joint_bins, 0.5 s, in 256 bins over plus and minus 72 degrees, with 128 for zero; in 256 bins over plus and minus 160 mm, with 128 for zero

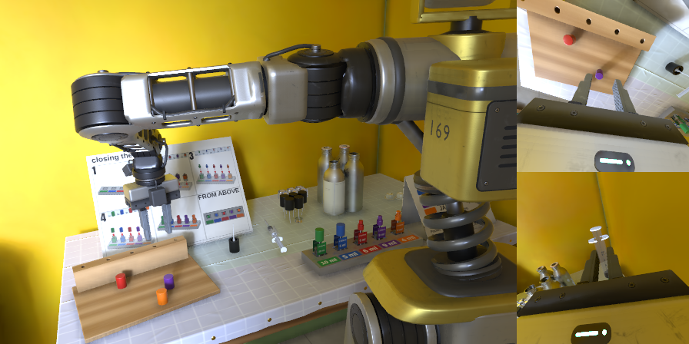R joints 10 55 -31 117 -35 -40 87, 539 -291 1045, 100 0 -2, 0 -100 0, 15. L joints 100 95 -123 98 -94 67 -149, 305 524 891, 0 -1 -100, 47 -88 1, 38. Torso joints 474. Base. Camera -532 367 1293, 94 -9 -31, -11 -99 -4

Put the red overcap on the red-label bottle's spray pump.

128 128 128 128 128 128 128 0 113 115 120 85 157 109 129 89 128 128 128 128
